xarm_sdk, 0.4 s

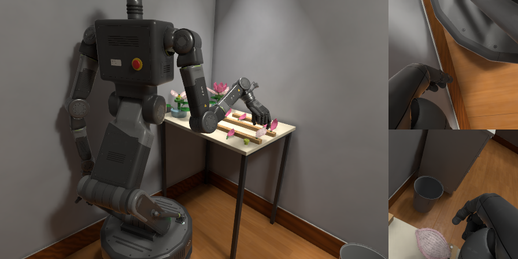R 262 -531 851, 20 -9 -98, -42 -91 0, 39, tips 15 10 124, 15 84 125, 7 43 74, -10 40 66, -21 39 59. L -154 288 415, -67 10 -73, -74 -3 67, 96, tips 15 12 123, 21 -106 124, 4 -106 125, -13 -107 122, -28 -104 102. Base. Camera -910 -615 1256, 87 33 -36, 37 -93 3
right.set_servo_cartesian([262.2, -531.3, 851.2, -179.8, -12.7, -25.0])
right.set_gripper_position(344)
right.move_thumb(15.2, 9.5, 124.3)
right.move_index(14.9, 83.7, 125.3)
right.move_middle(6.5, 43.2, 74.2)
right.move_ring(-9.8, 40.0, 65.7)
right.move_little(-21.1, 39.4, 59.2)
left.set_servo_cartesian([-154.2, 288.3, 415.4, 137.6, 5.4, -92.5])
left.set_gripper_position(850)
left.move_thumb(15.1, 12.0, 123.1)
left.move_index(21.1, -105.7, 124.2)
left.move_middle(4.0, -106.2, 125.3)
left.move_ring(-12.5, -106.9, 121.5)
left.move_little(-28.1, -104.4, 102.2)
base.move(0.0, 0.0, 0.0)

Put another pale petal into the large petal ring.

right.set_servo_cartesian([272.6, -536.3, 817.5, -179.7, -12.7, -25.0])
right.set_gripper_position(346)
right.move_thumb(15.2, 8.9, 124.3)
right.move_index(15.0, 83.8, 125.3)
right.move_middle(6.5, 43.2, 74.3)
right.move_ring(-9.8, 40.4, 65.8)
right.move_little(-20.8, 39.5, 59.3)
left.set_servo_cartesian([-154.1, 288.4, 415.4, 137.6, 5.4, -92.5])
base.move(0.1, 0.1, 0.0)
